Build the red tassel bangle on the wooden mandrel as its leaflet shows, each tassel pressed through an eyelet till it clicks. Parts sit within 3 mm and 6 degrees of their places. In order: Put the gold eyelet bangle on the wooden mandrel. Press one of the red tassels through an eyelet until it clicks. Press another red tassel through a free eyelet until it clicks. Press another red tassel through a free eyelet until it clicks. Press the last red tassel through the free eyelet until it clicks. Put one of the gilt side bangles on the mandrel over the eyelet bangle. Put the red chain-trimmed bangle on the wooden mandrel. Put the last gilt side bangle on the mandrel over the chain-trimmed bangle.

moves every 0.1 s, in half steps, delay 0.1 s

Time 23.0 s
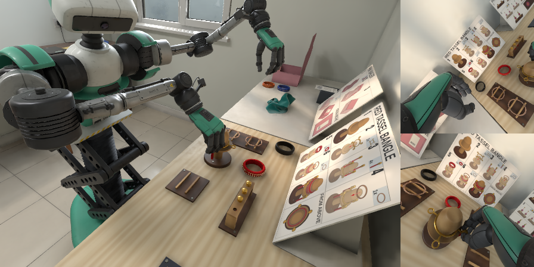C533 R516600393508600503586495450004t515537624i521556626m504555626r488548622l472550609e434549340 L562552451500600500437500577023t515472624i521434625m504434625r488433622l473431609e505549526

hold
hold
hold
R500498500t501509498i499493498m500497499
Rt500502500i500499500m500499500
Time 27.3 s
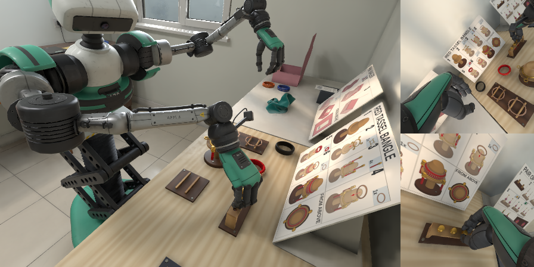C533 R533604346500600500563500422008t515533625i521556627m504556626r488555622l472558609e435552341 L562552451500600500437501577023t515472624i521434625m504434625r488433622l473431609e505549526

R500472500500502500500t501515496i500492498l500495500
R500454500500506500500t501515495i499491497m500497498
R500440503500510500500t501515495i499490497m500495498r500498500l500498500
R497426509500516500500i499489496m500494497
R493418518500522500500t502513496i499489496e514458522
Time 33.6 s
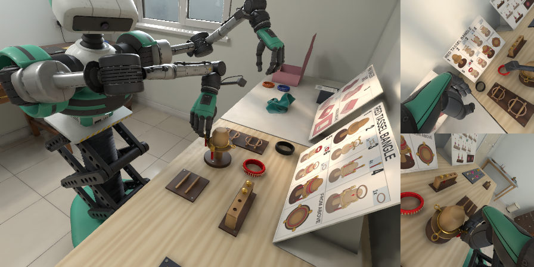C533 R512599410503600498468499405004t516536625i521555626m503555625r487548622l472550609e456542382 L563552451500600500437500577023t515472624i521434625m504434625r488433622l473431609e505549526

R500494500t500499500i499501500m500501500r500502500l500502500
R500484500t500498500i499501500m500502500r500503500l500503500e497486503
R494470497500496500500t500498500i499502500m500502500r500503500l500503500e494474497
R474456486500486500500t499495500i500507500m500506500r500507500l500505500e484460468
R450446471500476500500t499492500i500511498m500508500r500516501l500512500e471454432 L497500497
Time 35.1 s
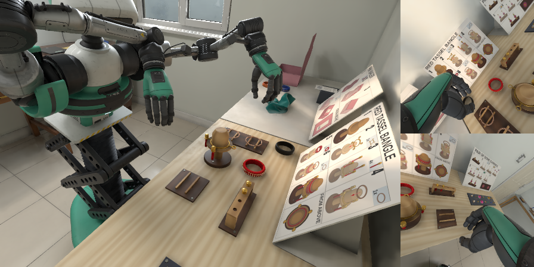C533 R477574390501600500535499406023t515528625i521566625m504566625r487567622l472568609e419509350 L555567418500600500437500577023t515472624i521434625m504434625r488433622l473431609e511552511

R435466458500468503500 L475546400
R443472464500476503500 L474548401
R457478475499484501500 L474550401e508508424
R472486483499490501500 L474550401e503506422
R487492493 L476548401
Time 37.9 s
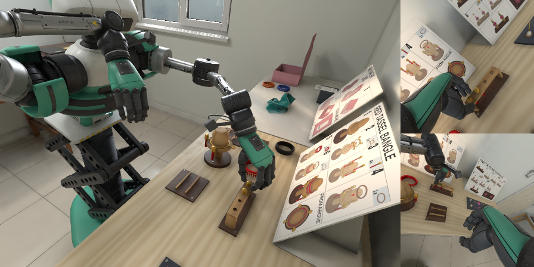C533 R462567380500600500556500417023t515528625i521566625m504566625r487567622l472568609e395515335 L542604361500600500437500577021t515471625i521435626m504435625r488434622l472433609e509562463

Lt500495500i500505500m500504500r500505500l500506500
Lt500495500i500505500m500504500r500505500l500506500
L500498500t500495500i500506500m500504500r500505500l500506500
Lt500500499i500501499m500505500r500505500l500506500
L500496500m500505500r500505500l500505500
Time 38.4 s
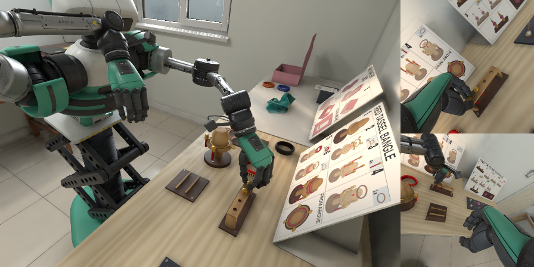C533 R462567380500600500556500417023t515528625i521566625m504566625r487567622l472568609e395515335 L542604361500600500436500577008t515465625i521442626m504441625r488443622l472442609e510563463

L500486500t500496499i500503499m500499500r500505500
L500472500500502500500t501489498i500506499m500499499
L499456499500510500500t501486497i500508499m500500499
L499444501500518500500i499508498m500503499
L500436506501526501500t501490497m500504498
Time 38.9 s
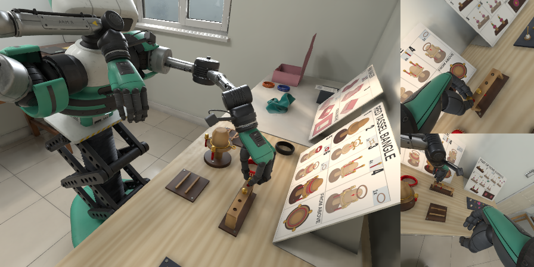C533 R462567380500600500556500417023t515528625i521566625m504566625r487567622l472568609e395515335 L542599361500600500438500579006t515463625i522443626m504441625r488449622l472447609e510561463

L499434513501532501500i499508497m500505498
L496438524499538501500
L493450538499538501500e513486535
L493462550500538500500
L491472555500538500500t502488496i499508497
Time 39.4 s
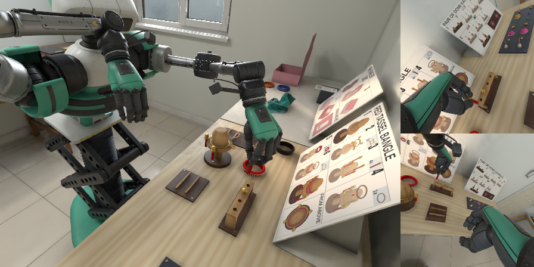C533 R462567380500600500556500417023t515528625i521566625m504566625r487567622l472568609e395515334 L541584365500600500463500593005t515463625i522444626m503442625r488449622l472447609e511556467

L491482558500540500500t502486495i499509496m501504498
L491490561501540501500
L489496562501538501500
L488502564500538503500m500505498
L488508567500538503500
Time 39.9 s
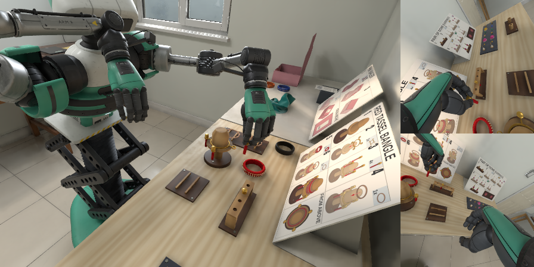C533 R462567380500600500556500417023t515528625i521566625m504566625r487567622l472568609e395515334 L538580380500600500496500600004t515462624i522444626m504442625r488449622l472447609e514558479

L489512568501538501500
L489516565501534501500
L491520555501528501500e499512541
L492522540501520501500
L496520524501512501500
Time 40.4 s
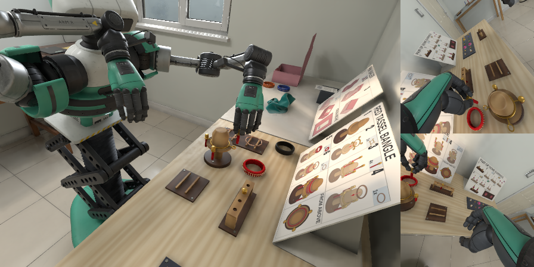C533 R462567380500600500556500417023t515528625i521566625m504566625r487567622l472568609e395515334 L536583396500600500526500597004t515462624i522444626m503442625r488449622l472447609e514563490

L497512511
hold
hold
hold
L500508500499500504500t502487496i499510496m501505498
L503516500499500507500
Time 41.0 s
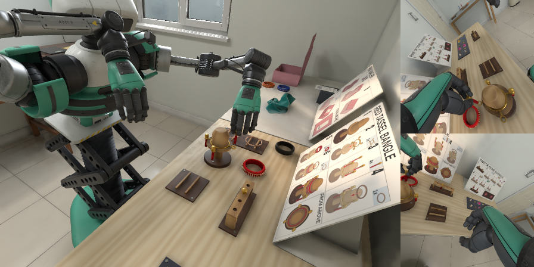C533 R462567380500600500556500417023t515528625i521566625m504566625r487567622l472568609e395515334 L535585399500600501531500595004t515462624i522444626m503442625r488449622l472447609e514564493

L503520500499500507500
L500516500
L499520501
L499524501
L500532500
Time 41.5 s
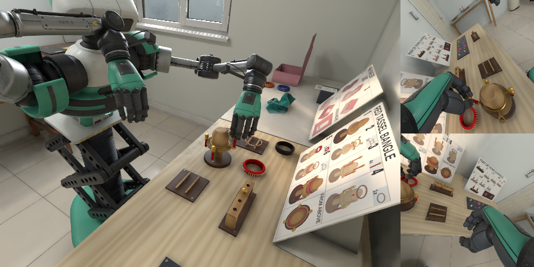C533 R462567380500600500556500417023t515528625i521566625m504566625r487567622l472568609e395515335 L535589399496600500531502595004t515462625i522445625m504442625r488449622l472447609e514566493

L500536500
L499534501
L497526500
L497514500
L499506501
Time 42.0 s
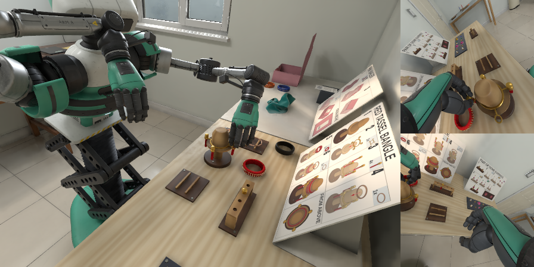C533 R462567380500600500556500417023t515528625i521566625m504566625r487567622l472568609e395515335 L535598399496600500531502595004t515462625i522445625m504442625r488449622l472447609e513570494

hold
hold
hold
L503502497
L504504496
L506510497
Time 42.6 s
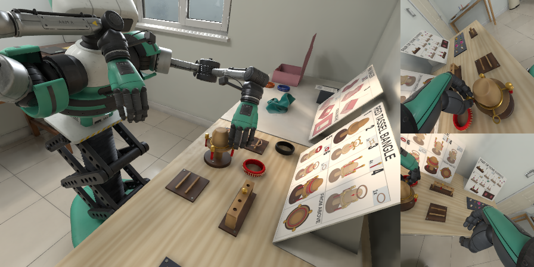C533 R462567380500600500556500417023t515528625i521566625m504566625r487567622l472568609e395515334 L535599399496600500531502595004t515463625i522445625m504442625r488449622l472447609e513570494

L504514499
L504518499
L504522499
L504526499
L504528499
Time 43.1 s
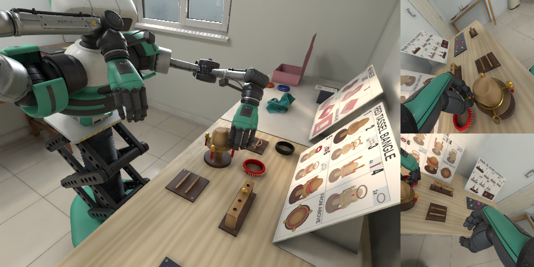C533 R462567381500600500556500417023t515528625i521566625m504566625r487567622l472568609e395515335 L535600399496600499531502595004t516463625i522445625m504443624r488449622l472447609e513571494

Lt501485494i499508497m500502499
hold
L506516500
L503508500
L501500501
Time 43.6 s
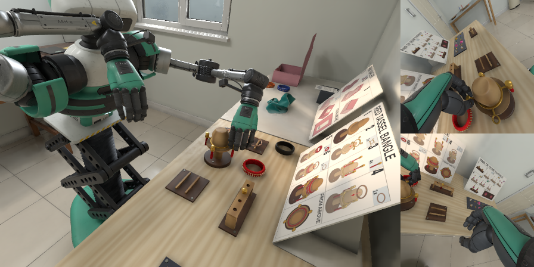C533 R462567381500600500556500417023t515528625i521566625m504566625r487567622l472568609e395515335 L535600399496600499531502595004t516463624i522445625m504443624r488449622l472447609e513571494

L499494501e501490504
L499494501
hold
Lt500490497i498507498
hold
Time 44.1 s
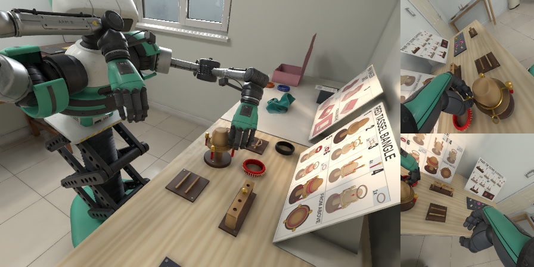C533 R462567380500600500556500417023t515528625i521566625m504566625r487567622l472568609e395515334 L535599399496600500531502595004t516462624i522444625m504442625r488449622l472447609e513570495

hold
L500498500t501495499i500504499m500501500
Lt500499500i501500500m501500500
L500496500t500501500i501499500m500499500r500499500l500499500
L500494500t500501499i500498499m500498499r500498500l500498500
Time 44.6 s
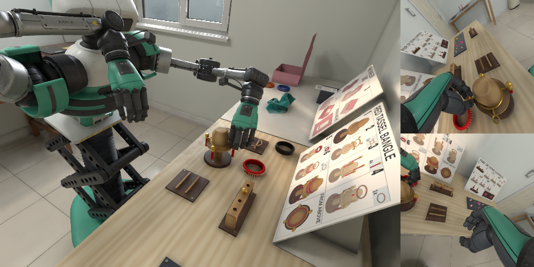C533 R462567380500600500556500417023t515528625i521566625m504566625r487567622l472568609e395515335 L535599399496600500531502595006t515464625i522443626m504442625r488449622l472447609e513570495

L500484500500498500500t500502499i500498499m500498499r500497500l500497500
L501472496500494500500t500502500i500497500m500497500r500496500l500496500
L501468479501480499500t500508500i500491500m500493501r500492499l500491500
L501474459501468499500t500508500i499491500m500495501r500487500l499490500
L501484448501462499500t500505500i499494500r500490500l499490500
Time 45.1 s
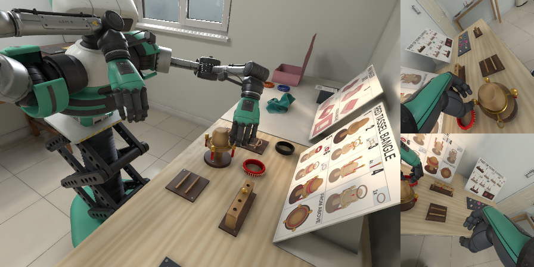C533 R462567380500600500556500417023t515528625i521566625m504566625r487567622l472568609e395515335 L535594397496600500523501597019t515470624i522436625m504436625r488442621l472439609e514568494

L501492448501460499500i499499500l501494500
L502496452501458499500r500498500l501497500
L501498453500458497500i500501500
L502500455500458497500i500501500
L500500455500458497500e500484472
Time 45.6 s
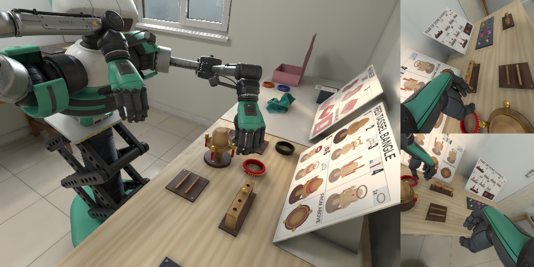C533 R462567380500600500556500417023t515528625i521566625m504566625r487567622l472568609e395515335 L536592384497600500487500599024t515473624i521434625m504434625r488433622l472432609e514565487

L501502456499458499500e500482469
L502502458500460497500
L502504458501460499500
L501502456501458499500
L501504456501458499500
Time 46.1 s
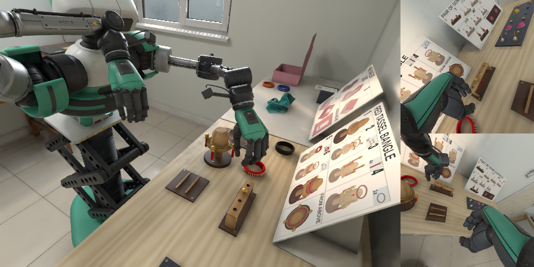C533 R462567380500600500556500417023t515528625i521566625m504566625r487567622l472568609e395515335 L537593373498600499453500588024t515473624i521434625m504434625r488433622l472432609e514562478

L501504453500458497500
L502506452500460497500
L501510450501460499500
L501512450501460499500
L501514450501464499500
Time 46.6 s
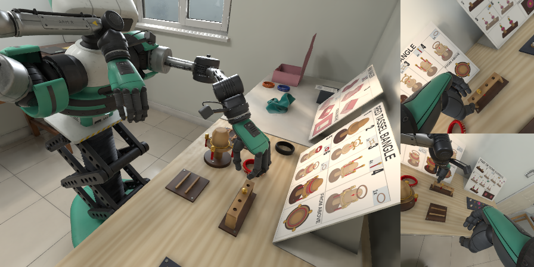C533 R462567380500600500556500417023t515528625i521566625m504566625r487567622l472568609e395515335 L538595362499600500427499568024t515473624i521434625m504434625r488433622l472432609e510559463

L501514462500474497500
L500514477500482497500
L500510492
hold
hold
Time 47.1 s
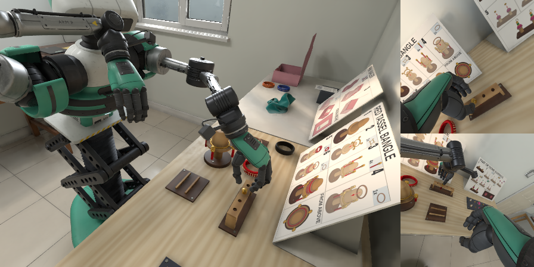C533 R462567380500600500556500417023t515528625i521566625m504566625r487567622l472568609e395515335 L538598354500600500414500551024t515473624i521434625m504434625r488433622l472432609e504559451

hold
L500512500
L500522500
L501528501500498500500
L501524501e501504501
L499516501
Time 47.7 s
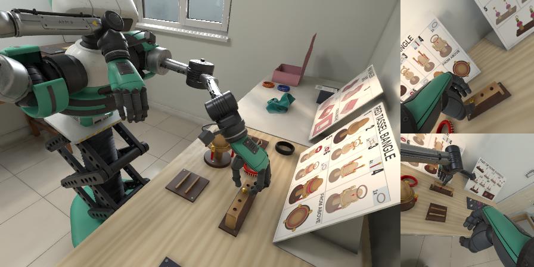C533 R462567380500600500556500417023t515528625i521566625m504566625r487567622l472568609e395515335 L538602354500600500414500551024t515473624i521434625m504434625r488433622l472432609e504561451

L499506501
hold
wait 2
L499500499t500496500i500505500m500505500r500505500l500505500
hold
L497500500t499496500i500505500m500505500r500505500l500506500
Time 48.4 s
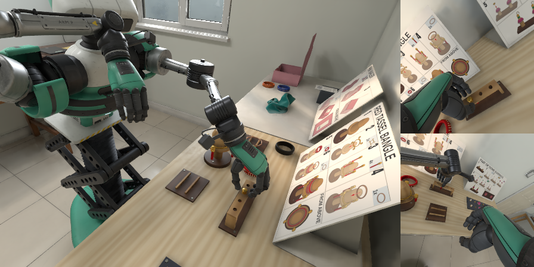C533 R462567380500600500556500417023t515528625i521566625m504566625r487567622l472568609e395515334 L538604354500600500414500550022t516472624i521435625m504435625r488434622l472433609e504561451

Lt499496500i500505500m500505500r500505500l500506500
Lt500496500i500505500m500505500r500505500l500506500
Lt500496500i500506500m500505500r500505500l500506500
Lt500496500i500506500m500505500r500505500l500506500
L500496500t500499499i500502499m500501499r500506500
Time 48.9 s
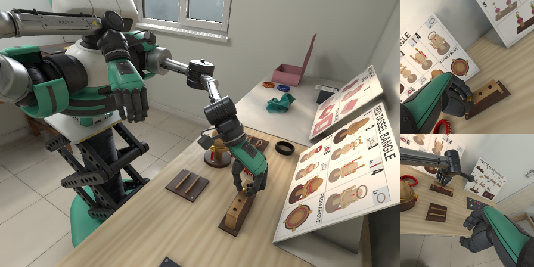C533 R462567380500600500556500417023t515528625i521566625m504566625r487567622l472568609e395515334 L538604354500600500414500550008t515466624i521443626m504443626r488443622l472443610e504561451

L500486500t501493498i500503498m500501499r500505500
L500472500t501487496i499505497m500502498
L500454500t502485495i499507497m500504498
L499442504t501491497i499505498m500503498
L497436523i500506498m501505498r500501500l500501500
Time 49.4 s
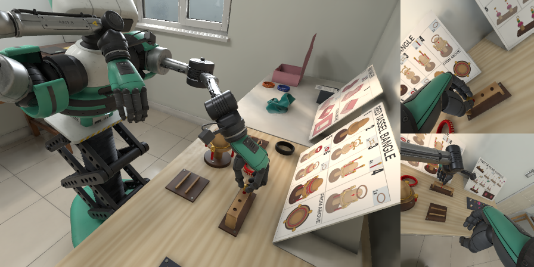C533 R462567380500600500556500417023t515528625i521566625m504566625r487567622l472568609e395515335 L538599354500600500414500550005t515464624i521444625m504444625r488449622l472447610e504559451

L496436547t500493498
L494440572t500491497e533476569
L490444591t500490497i499507498
L487446602t500488496
L487454605t500487496m500505498
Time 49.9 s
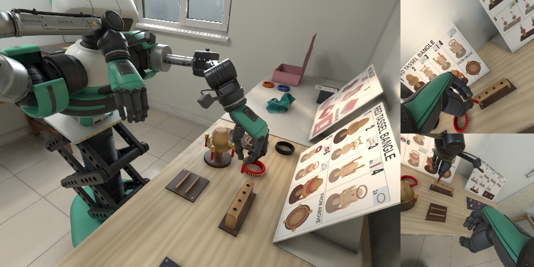C533 R462567380500600500556500417023t515528625i521566625m504566625r487567622l472568609e395515334 L536584367501600499414501550005t515464624i522445625m504444625r488450622l472448610e510553463

L488458606501502501500i499507497
L488464609e514492597
L487472610t501488496i499508497m500506497e507494602
L486484612e500500603
L486502609e493510605
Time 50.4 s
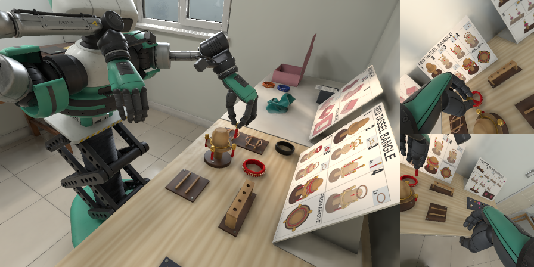C533 R462567380500600500556500417023t515528625i521566625m504566625r487567622l472568609e395515334 L533574394501600499414501551005t515464624i521445625m504444626r488450622l472448610e515552488

L487524602e487520599
L492544576e484520582
L495556548
L497550523t500490497i500507498m501505498
L497536509t500492498i500506498m501504498
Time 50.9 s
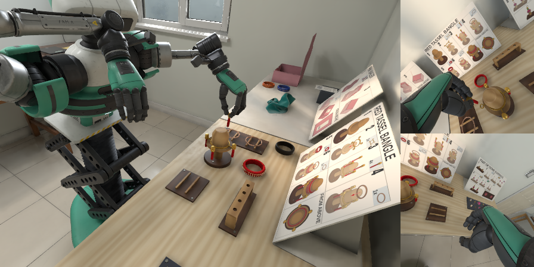C533 R462567380500600500556500417023t515528625i521566625m504566625r487567622l472568609e395515335 L530580415501600499414501551004t515464624i521445625m503444625r488450622l472448610e512556510

L499518501501500501500
hold
Lt500491497i499505498
hold
hold
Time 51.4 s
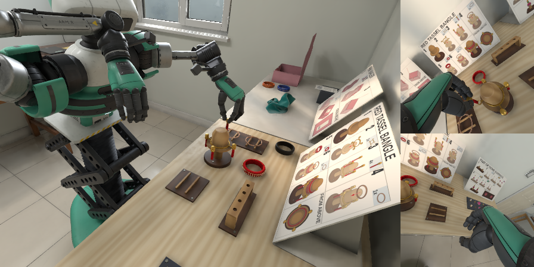C533 R462567380500600500556500417023t515528625i521566625m504566625r487567622l472568609e395515335 L530585416500600500414500551005t515465624i521445625m504444625r488450622l472448610e511558512

L503508500499500501500
L503516500496500501500
L503520500
L500518500
L500520500
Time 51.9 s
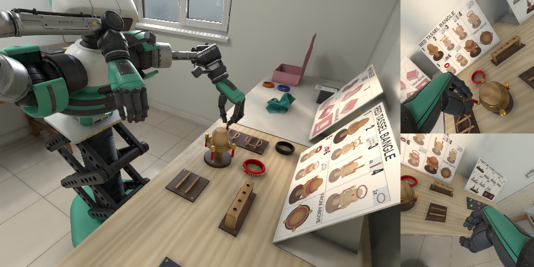C533 R462567380500600500556500417023t515528625i521566625m504566625r487567622l472568609e395515335 L531588416499600499414500551005t515465624i521445625m504444625r488450622l472448610e511559513

L499526501
L499532501
L499534501
L497532500
L496526501
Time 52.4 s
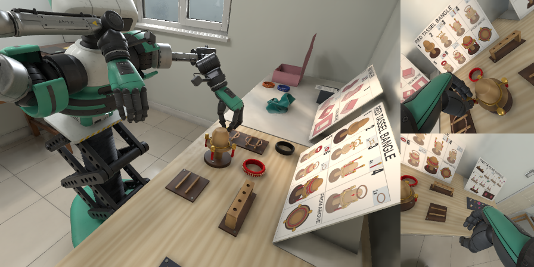C533 R462567380500600500556500417023t515528625i521566625m504566625r487567622l472568609e395515335 L531595416499600498414500551005t515465624i521445625m504444625r488450622l472448610e510561514

L496516501
L499506501
hold
hold
L501502501
L504504504
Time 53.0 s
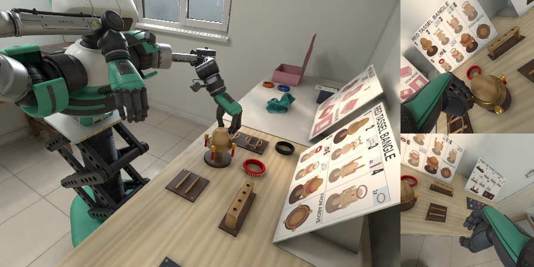C533 R462567380500600500556500417023t515528625i521566625m504566625r487567622l472568609e395515335 L530599416499600498414500551005t515465624i521445625m504444625r488450622l472448610e510563515

L503508506
L501512504
L501516504t500490497
L501520504t500488496i500506497
L501524504t500487496i500507498m500505499
